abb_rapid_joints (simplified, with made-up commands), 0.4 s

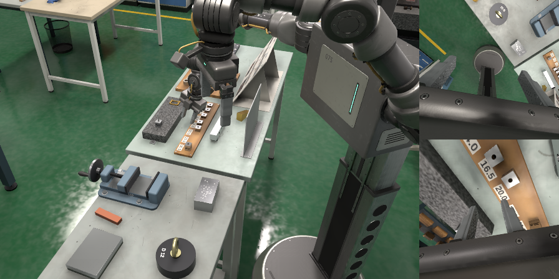R joints 85 70 -120 104 -50 -24 -93, 434 -529 932, 21 -16 -96, -52 82 -25, 41. L joints 142 -8 -144 56 -84 74 129, 566 126 1443, 0 0 -100, 0 -100 0, 110. Torso joints 887. Base. Camera 824 780 1914, -27 -73 -63, -94 35 1
T_ROB_R: MoveAbsJ [84.6,70.0,-120.1,104.5,-50.2,-24.3,-92.6], v10, fine, tool0;
T_ROB_R: g_MoveTo 40.9;
T_ROB_L: MoveAbsJ [141.7,-7.9,-144.5,55.5,-84.3,74.2,129.0], v10, fine, tool0;
T_ROB_L: g_MoveTo 110.0;
Set_torso [886.7];
Set_base [0.0,0.0,0.0];

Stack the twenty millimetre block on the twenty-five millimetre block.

T_ROB_R: MoveAbsJ [86.2,70.5,-120.5,103.2,-54.3,-13.9,-107.7], v80, fine, tool0;
T_ROB_L: MoveAbsJ [141.7,-7.9,-144.6,55.5,-84.3,74.2,129.0], v10, fine, tool0;
